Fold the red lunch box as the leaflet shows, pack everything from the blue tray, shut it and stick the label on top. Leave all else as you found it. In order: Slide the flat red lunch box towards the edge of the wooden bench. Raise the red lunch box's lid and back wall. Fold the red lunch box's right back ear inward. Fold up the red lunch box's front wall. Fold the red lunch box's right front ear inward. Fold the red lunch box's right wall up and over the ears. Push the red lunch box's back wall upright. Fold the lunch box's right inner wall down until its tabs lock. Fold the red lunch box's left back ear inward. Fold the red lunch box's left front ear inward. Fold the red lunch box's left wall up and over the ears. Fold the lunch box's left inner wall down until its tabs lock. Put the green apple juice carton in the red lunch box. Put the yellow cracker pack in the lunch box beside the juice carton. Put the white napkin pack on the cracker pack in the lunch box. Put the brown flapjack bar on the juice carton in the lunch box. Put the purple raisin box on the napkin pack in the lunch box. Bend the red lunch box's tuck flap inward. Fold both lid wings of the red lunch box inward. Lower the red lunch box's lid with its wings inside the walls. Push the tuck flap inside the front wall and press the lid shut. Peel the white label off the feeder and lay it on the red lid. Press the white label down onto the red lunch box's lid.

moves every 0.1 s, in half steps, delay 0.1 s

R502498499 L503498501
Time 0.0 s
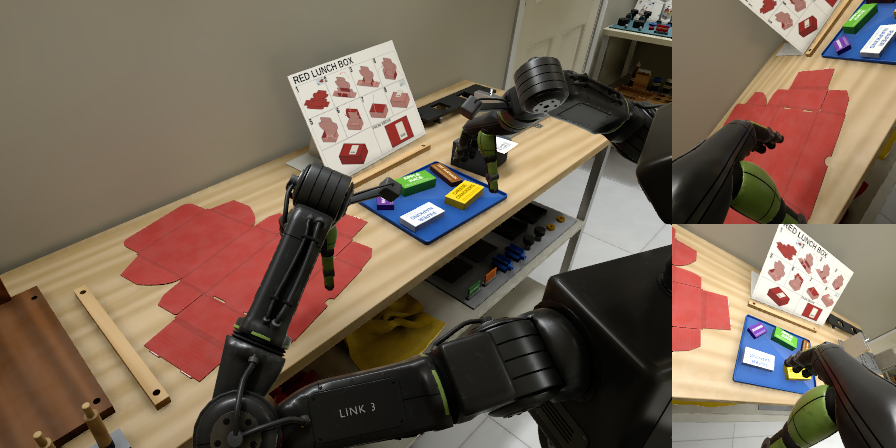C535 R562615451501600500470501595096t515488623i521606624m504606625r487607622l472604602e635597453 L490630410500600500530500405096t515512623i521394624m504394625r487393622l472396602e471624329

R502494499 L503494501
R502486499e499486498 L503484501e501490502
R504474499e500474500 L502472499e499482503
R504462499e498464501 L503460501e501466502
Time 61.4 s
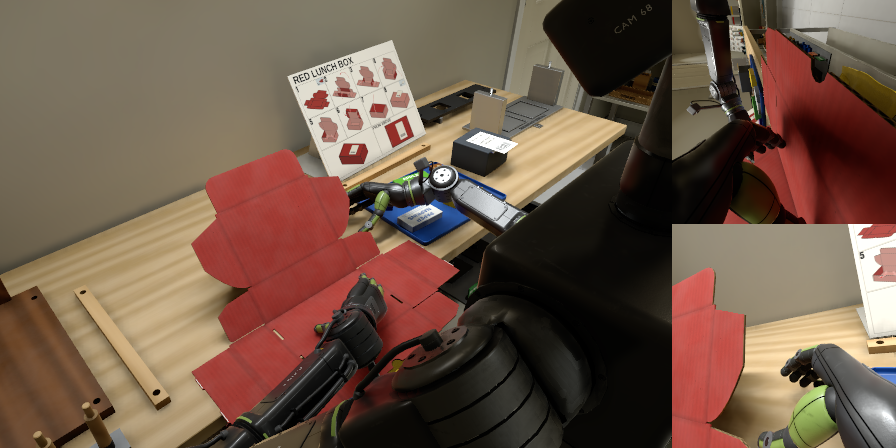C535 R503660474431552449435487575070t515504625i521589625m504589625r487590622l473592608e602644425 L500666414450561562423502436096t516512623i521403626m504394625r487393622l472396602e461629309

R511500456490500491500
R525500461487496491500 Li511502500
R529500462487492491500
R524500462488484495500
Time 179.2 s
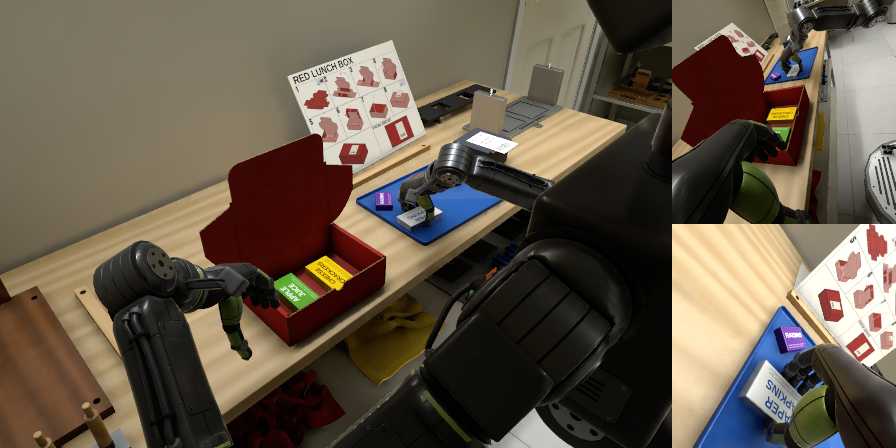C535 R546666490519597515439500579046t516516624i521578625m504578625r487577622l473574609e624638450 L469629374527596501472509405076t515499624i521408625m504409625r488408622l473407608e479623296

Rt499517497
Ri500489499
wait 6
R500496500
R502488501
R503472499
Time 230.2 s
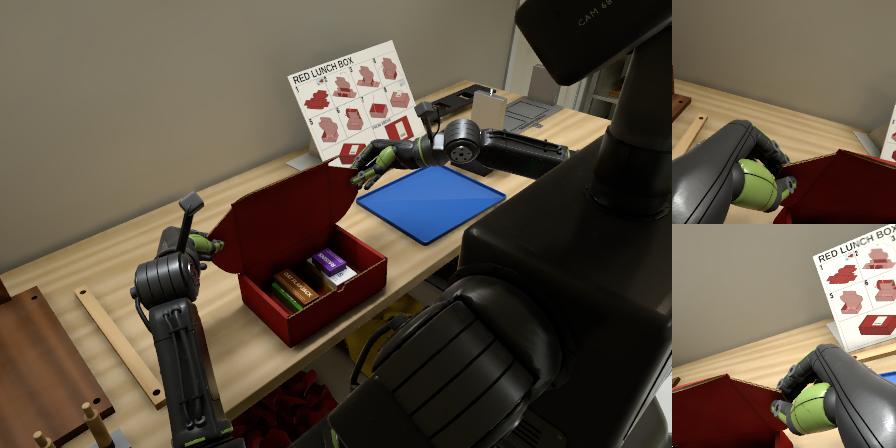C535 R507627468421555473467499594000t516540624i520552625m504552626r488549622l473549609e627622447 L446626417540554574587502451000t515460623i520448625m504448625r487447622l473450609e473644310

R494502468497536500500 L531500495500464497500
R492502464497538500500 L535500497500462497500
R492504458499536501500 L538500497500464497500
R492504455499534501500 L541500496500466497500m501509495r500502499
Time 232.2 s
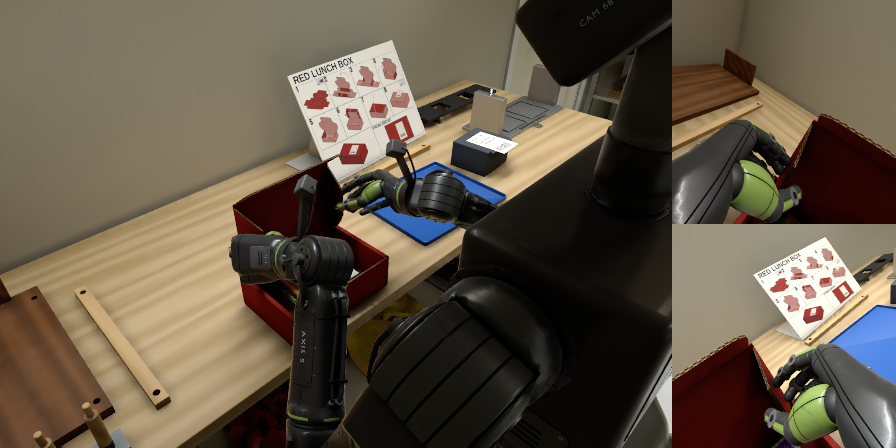C535 R502629448417554516519500598030t518523624i526572626m504564625r488563621l471568610e599644431 L466627418498554584600500502031t516477624i519429625m505433625r488436621l472432610e491653322

R556488537500472500500t499501500i495507498r500505500l501506499e614450541 L453490450500528500500i502491499r500492500l501494499
R572480540501468499500i498498501m500502500r500503500e635428541 L446482438500532500500t500498500i501502501r500495500
R554478535501464499500i500493502m500501500e618418536 L452480452499536501500i500507502m500499500
R526484531503464497500r500501500e581422532 L465486479497536503500t500499500i500508502
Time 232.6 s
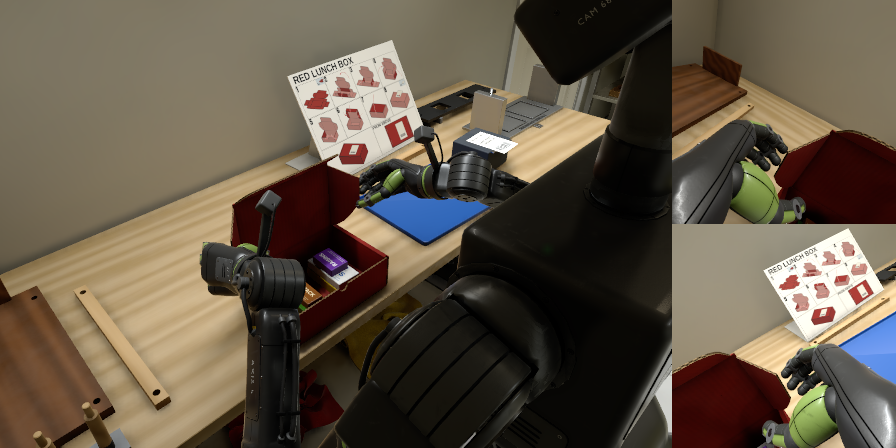C535 R512627455416555499500500600050t515516624i520585623m504577625r487577622l472579609e621634439 L458626409515555582598500482052t515485624i521415624m504422625r488423621l473420609e479647305

R503490530501464496500 L470492503496536502500
R490494526501464496500i501498501 L475496515496536502500i500502500
R486496525503464494500 L480496520495536503500
R484496524503464494500i500499500 L481496521495538503500
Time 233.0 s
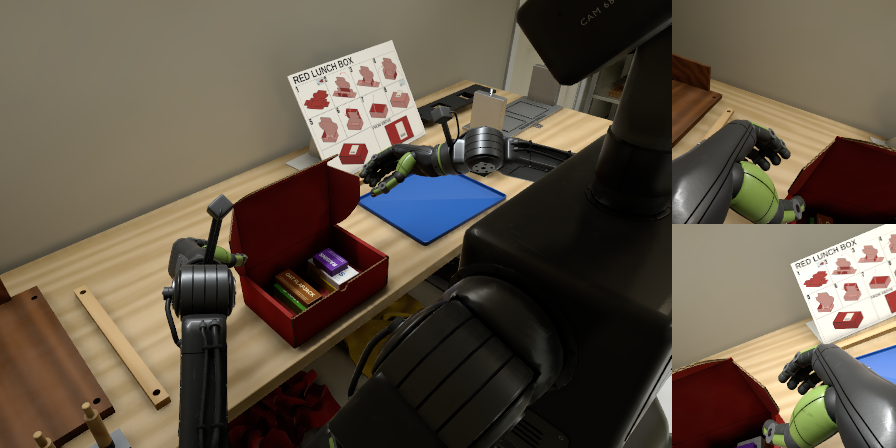C535 R515625461421557477472500596047t515516624i521578625m504578625r487578622l473580609e633619445 L451624408536557574590501456047t515484624i521423626m504422625r488422621l473420609e467637296

R484494524503464497500 L481496521497538503500
R484494524503464497500 L481498518497536503500
R483496525503464500500 L481498518499536501500
R483496525502464504500 L481498521503536500500
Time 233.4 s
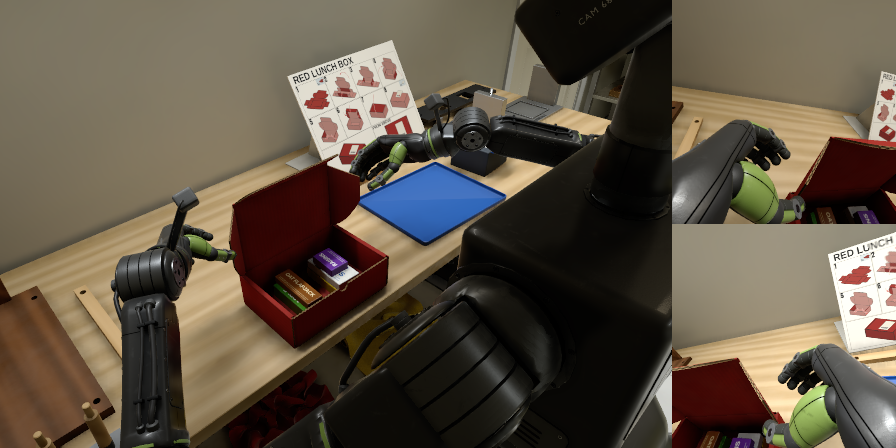C535 R511625466434560456444499583046t515516624i521577625m504578625r487578622l473580609e630609452 L447623413555561558572501431047t515484624i521423625m504422625r488422621l473420609e457627302

R483496525500466508500 L483498522510536498500
R484496524501468514500 L481498521514534496500
R484498521498470520500 L480498520518530495500
R484498521496472523500 L483498519522528493500
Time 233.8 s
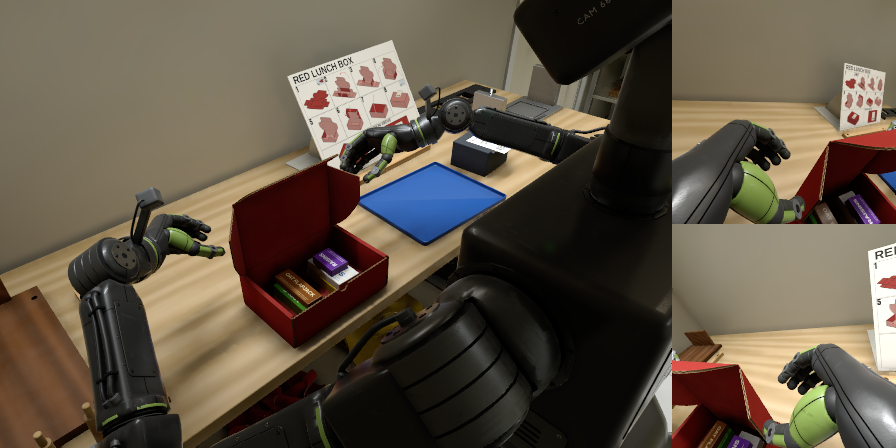C535 R508625472442555440426494566046t515516624i521577625m504578625r487578622l473580609e621614453 L442623417570555546552506415047t515484624i521423625m504422625r488422621l473420609e456626314

R486498522497472524500 L484500518524526492500
R487498521497474524500 L485500516524524492500
R491498510498484517500 L491498510515516495500
hold
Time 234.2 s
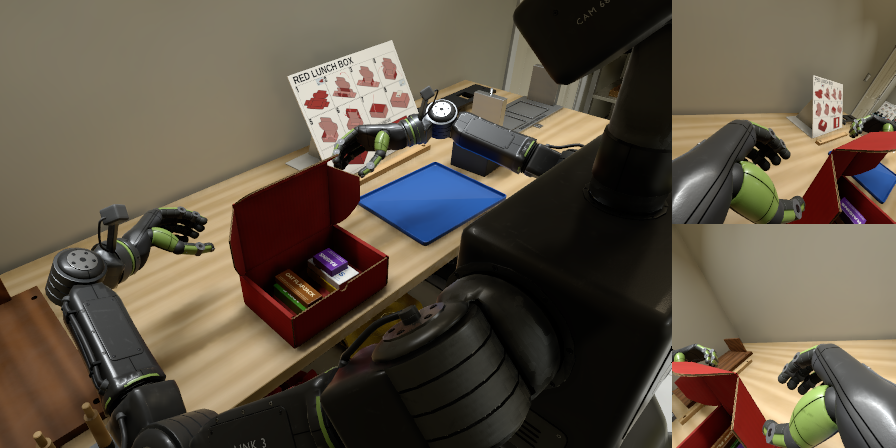C535 R505624475446544428416484552046t515516624i521577625m504578625r487578622l473580609e610619453 L439623421580544541537517409047t515484624i521423625m504422625r488422621l473420609e457626323

hold
L504498496500500500500
R501498499500500500500
R500500500
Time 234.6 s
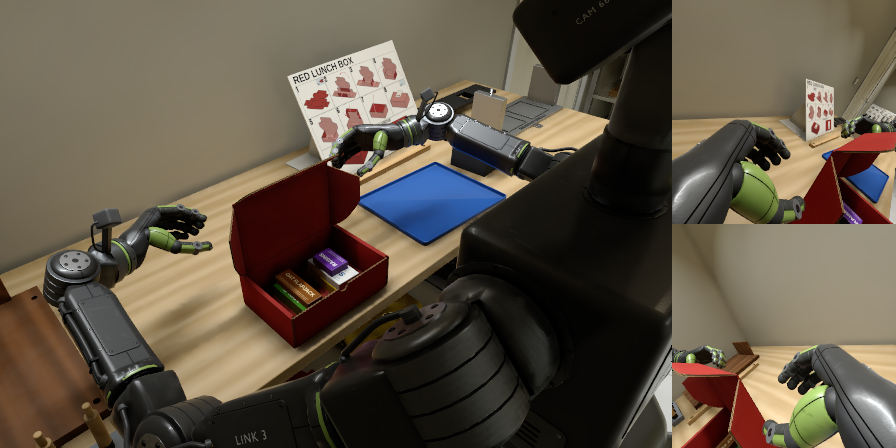C535 R504624475447542427416481551046t515516624i521577625m504578625r487578622l473580609e608620452 L439622421581543539535519408047t515484624i521423625m504422625r488422621l473420609e457625325

hold
R501498496
R495496485500498500500 L517496499500498500500
R487496472 L534496498500496500500
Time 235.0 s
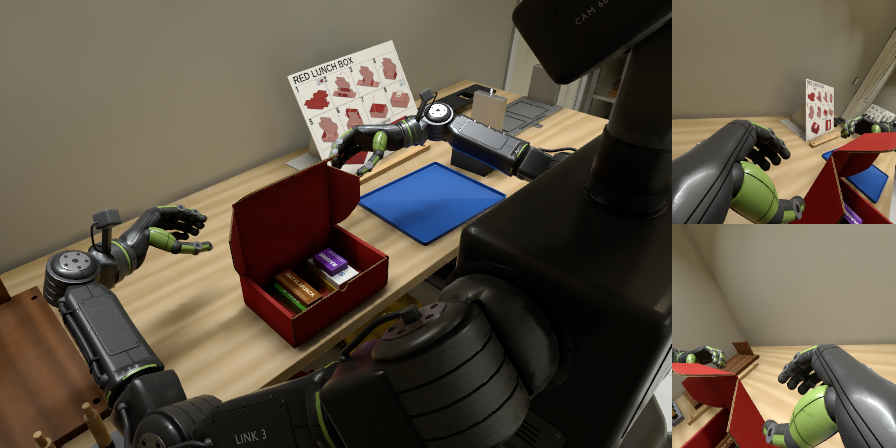C535 R504624476447542427416481550046t515516624i521577625m504578625r487578622l473580609e608620452 L439623421581543539535519408047t515484624i521423625m504422625r488422621l473420609e457625326

R484494464500496500500e497500500 L540496498500496500500
R484494464500496500500e496498502 L540494498500496500500
R485494465500496500500 L540494501
R485498465 L541496502500498500500
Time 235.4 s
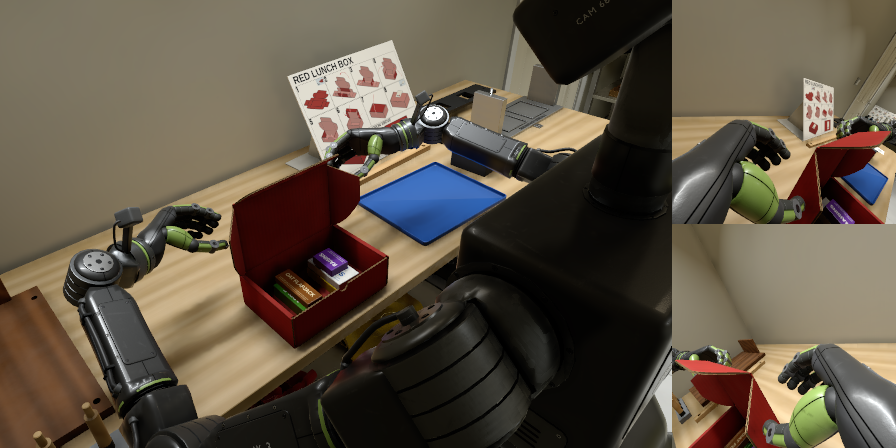C535 R501624469449542425414481548046t515516624i521577625m504578625r487578622l473580609e608620452 L447622421580543542537518409047t515484624i521423625m504422625r488422621l473420609e459629321

R487496464500498500500 L540496504
R489496461501498501500 L540496506501500501500
R491498462504498501500 L537498506503502503500
R494502465506498503500t501500501 L536502502504504504500t502500500
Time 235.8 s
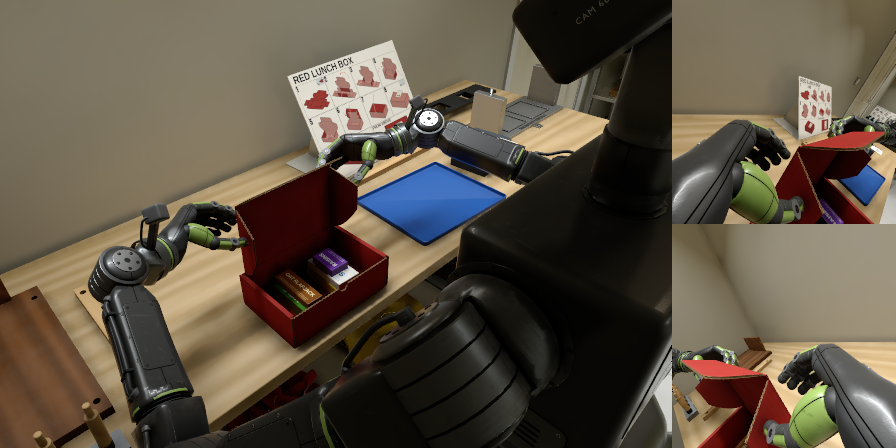C535 R498623461450543425414481546046t514516624i521577625m504578625r487578622l473580609e608622451 L456622423580543542538519409047t514484624i521423625m504422625r488422621l473420609e462633319

R505510470509498508500 L529508491509502508500
R517518472512498511500 L526516480512500511500
R521524473512500511500t501501500 L524524476513500512500t502499501
R521524473513500512500 L523524475513500512500
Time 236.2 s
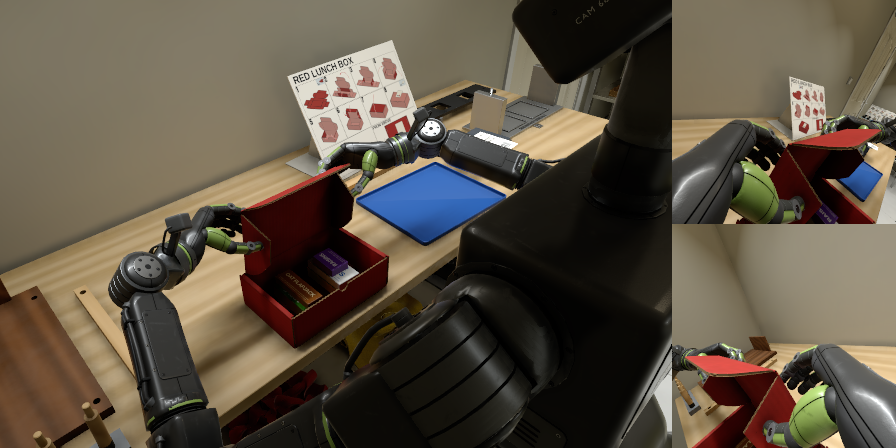C535 R499627455449545427414473543047t515516625i521577625m504578625r487578622l473580609e613626448 L462625421577545544535527410047t515484624i521422625m504422625r488422621l473420609e466637314

R520526475515500513500 L521526476513500512500
R519526479515500513500 L520528478515500513500
R519528479515500513500 L523530478516500515500i499503500
R519528476516500515500 L523530478516500515500
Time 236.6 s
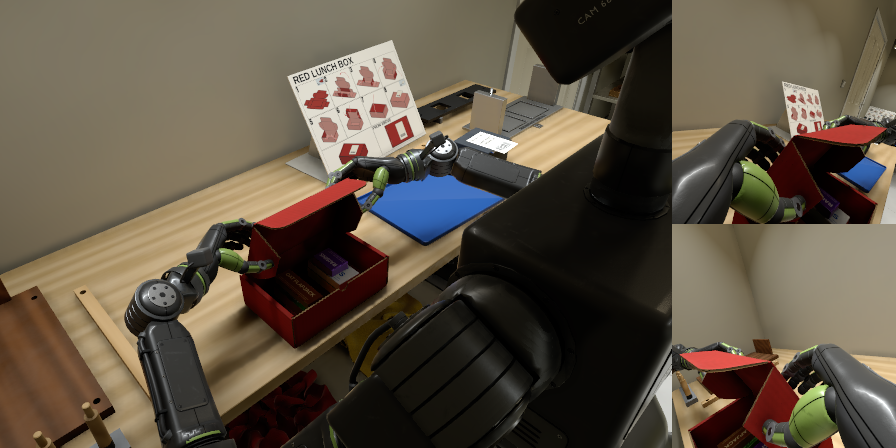C535 R504633450444548432417460540046t516516625i521577625m504578625r487578622l473580609e618632442 L466631416573548549532541414048t516484625i521420625m504422625r488422621l473420609e472643308

R519528476517500518500t499501500e521528468 L523530478516500515500i499504500m500501500
R519528476517500518500 L521530476518500516500
R520526475519500517500 L523530478519502517500t500500499i500504500m499502500
R520524478519500517500 L523528478518502516500i500504499
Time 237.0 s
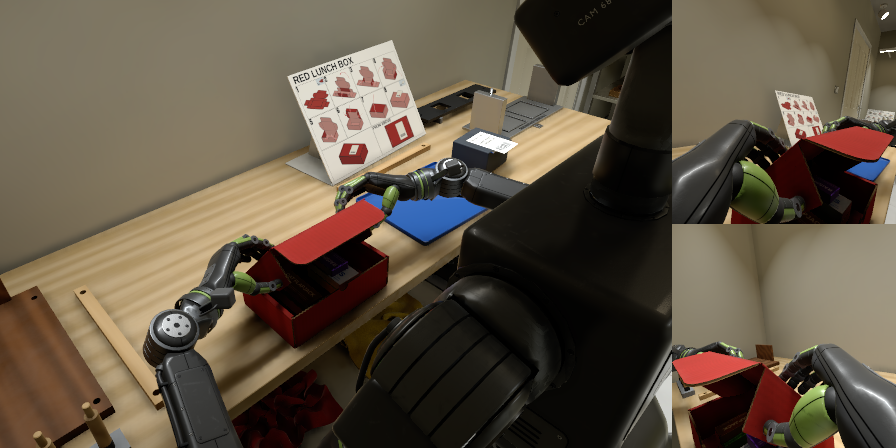C535 R507638446439549438423447535046t514516625i521577625m504578625r487578622l473580609e621636436 L469636412567549555527553420048t515484625i521421626m504421625r488422621l473420609e478647304

R513516485512500511500 L515520484510500509500m500503499
Rt502501499 L505508494504500504500t501498500i500504500m500503500
Rm500499500 Lt501498500i500502500m500502500l500503500
Lt501494500i500503500l500505500
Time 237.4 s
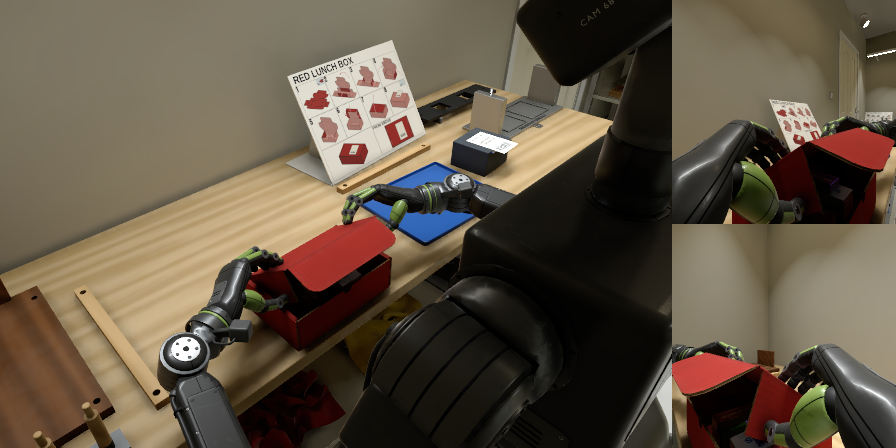C535 R510642444435549442427438529047t514516624i521577625m504578625r487578622l473580609e623640431 L472640409563549560522563425049t514486624i521423625m504422625r488422621l473420609e484650302

R500498497t502501500 L501502499t501491499
Lm500502499
Lt501494499
R500498494 Lt501498500
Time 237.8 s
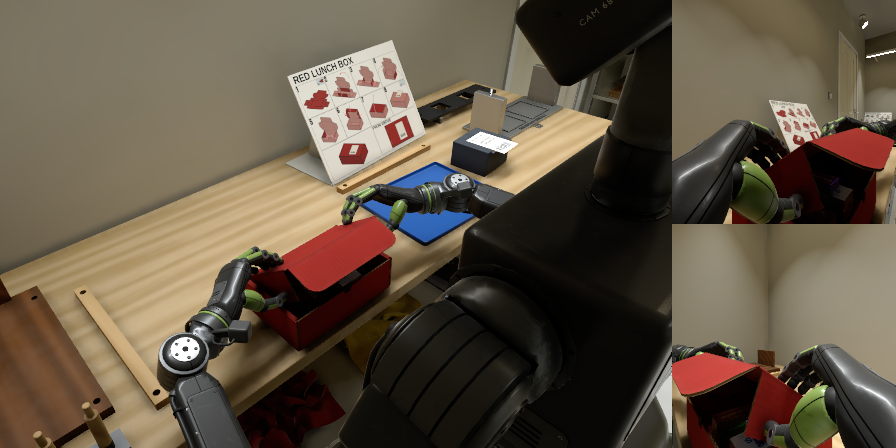C535 R510642444435549442427438529047t514516624i521577625m504578625r487578622l473580609e623640431 L472640409563549560522563425044t515481624i521423625m504421625r488422621l473425609e484650302

Lt501500500i500502500m500501500
Rt502502501 Lt500501500i500501500
Rt503502501 Lt500502500
hold
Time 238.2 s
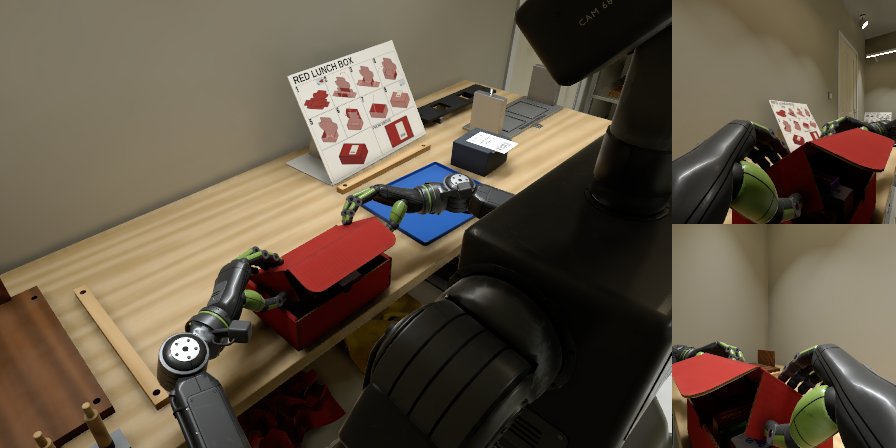C535 R509642443435549442427438529047t514516624i521577625m504578625r487578622l473580609e623640431 L472640409563549560522563425045t515481624i521423625m504421625r488422621l473425609e484650302

hold
R501496499508492491500 L503498497489508509500t501501501
R504492498517482481500 L504494496481514518500i499500500
R506488503521480476500m501499499 L505492494478516521500
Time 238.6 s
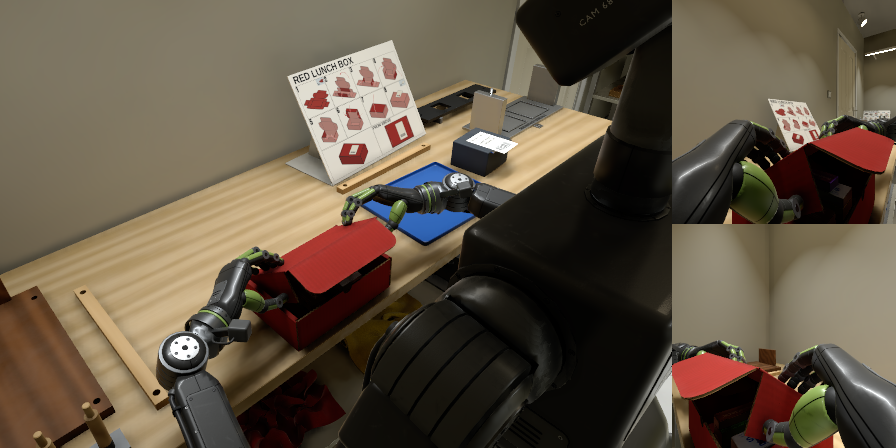C535 R510642443440554442423440523046t516516625i521577625m504578625r487578622l473580609e622637436 L472640409563555555516560422047t514484624i521423625m504421625r488422621l473425609e479647302

R507488504520482478500 L505492494478516521500i500501500m500501500
R515476513515488486500 L504494493485512516500t502498500i500503500
R518462522507494493500t499500499 L503496494493506507500t501496500m500502500
R515444513504506490500m499501500 L503498497t500500499i500502500l499495500
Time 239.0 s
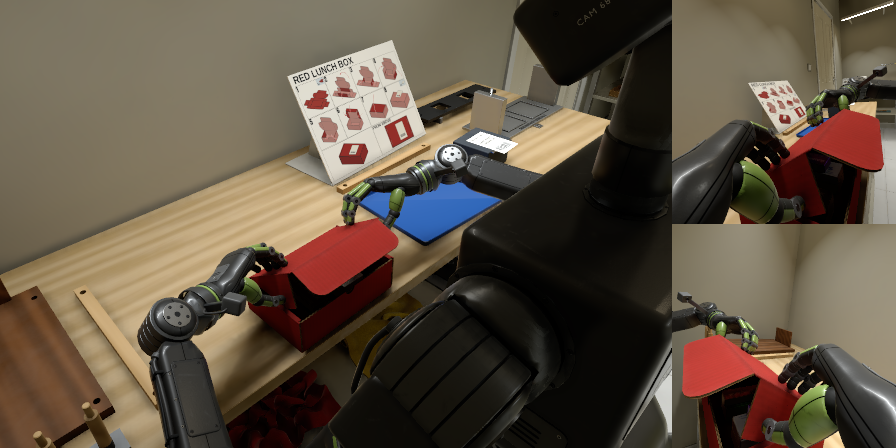C535 R512639446455569443414449507045t517517625i521577625m505577624r487578622l473580609e622629443 L472639408560569541501551414047t515483625i521422626m504421625r488422621l473425609e472642303

R508430497505518483500t498499500m499501501 Lt499501500m500502500
R505422486506524478500t499499500 Lm500502500
R500420479504526477500 Ll500499500
R496434475504528477500
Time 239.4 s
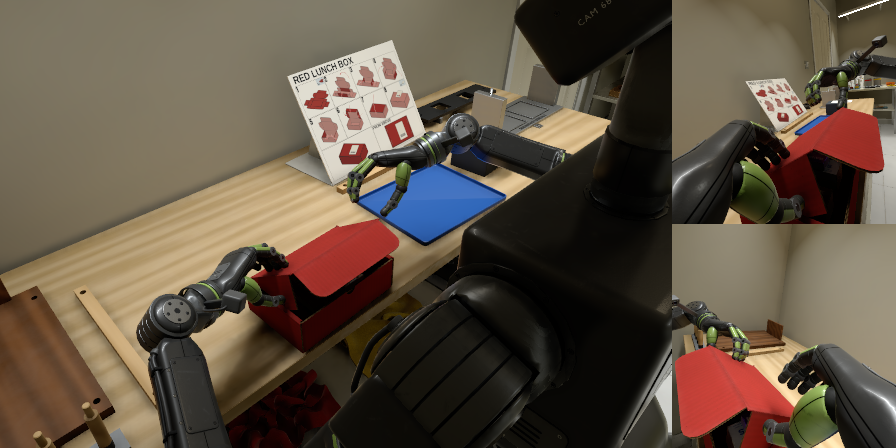C535 R514626446457576450410459515046t515516624i521577625m504578625r487578622l473580609e626619449 L472639407560569541501550414047t515483624i521422626m504422625r488422621l472420609e472642303

R491454471504528477500 Lm500503500
R485480465504528477500
R481500461506528476500 Li501502500
R479508460506528476500 Li501502499m500503499
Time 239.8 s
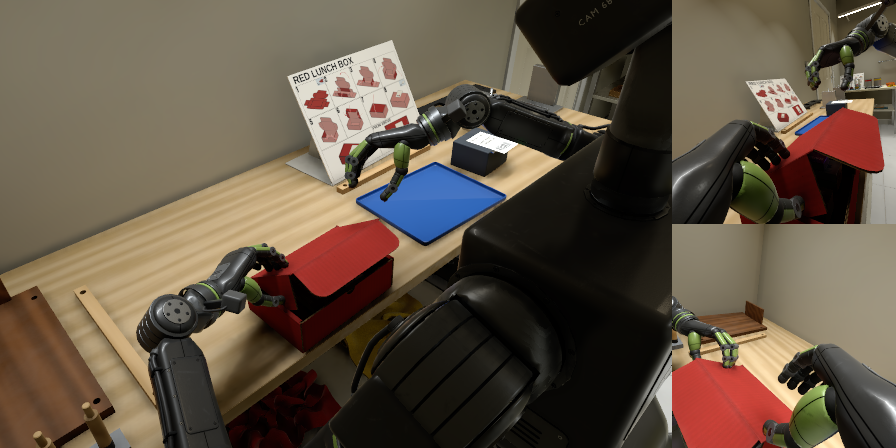C535 R512617440464586464409476535046t515516624i521577625m504578625r487578622l473580609e621609455 L472639408560569541501551414047t515484625i521422626m504422626r488422621l472420609e472642303

R478508462504528477500
R475510462504528477500 Li500502499
R477510460506528476500
R477510460506526476500
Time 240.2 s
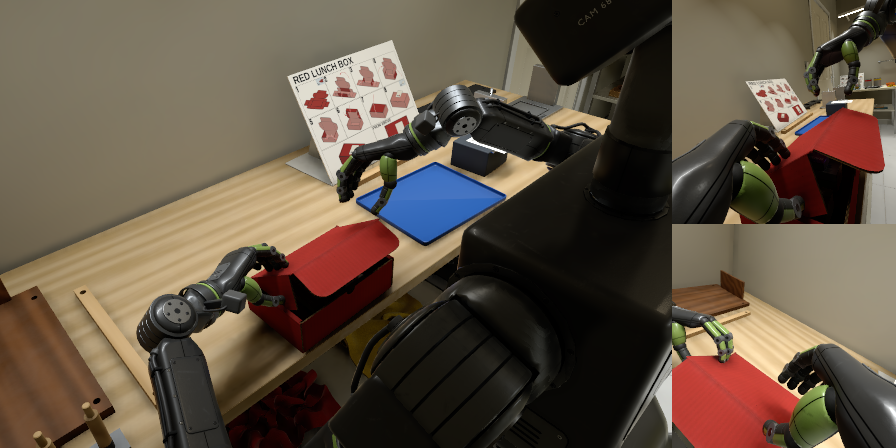C535 R507620432473593474415490553046t515516624i521577625m504578625r487578622l473580609e603610458 L472639408560569541501551414047t515484625i522423625m504422625r488422621l472420609e472642303

R477508460506526476500
R478508462506528476500 Li499502501
R480510463507526477500 Lm500504500
R487518475506518484500
